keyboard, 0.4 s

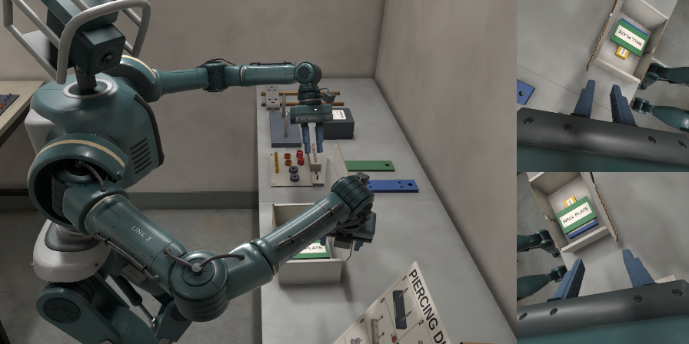R 171 683 778, 5 89 45, 98 5 -19, 60. L 153 685 1170, 7 85 -52, -95 -9 -29, 25. Base. Camera 889, 0 55 84, 100 0 0

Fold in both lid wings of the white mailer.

R> d33 f4 w2 i7 q11 x6 L> d27 f1 k4 e11 l4
